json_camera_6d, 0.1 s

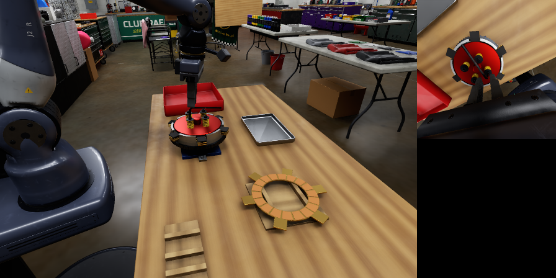R -47 -107 667, -6 85 52, -10 51 -86, 18. Base. Camera 1228, -4 -86 -51
{"arm": {"position": [-0.047, -0.107, 0.667], "rotation": [0.994, 0.098, -0.052, -0.095, 0.509, -0.855], "gripper": 0.018}, "base": [0.000, 0.000, 0.000]}

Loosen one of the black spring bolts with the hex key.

{"arm": {"position": [-0.046, -0.099, 0.671], "rotation": [0.983, -0.018, 0.181, 0.166, 0.502, -0.849], "gripper": 0.018}, "base": [0.000, 0.000, 0.000]}
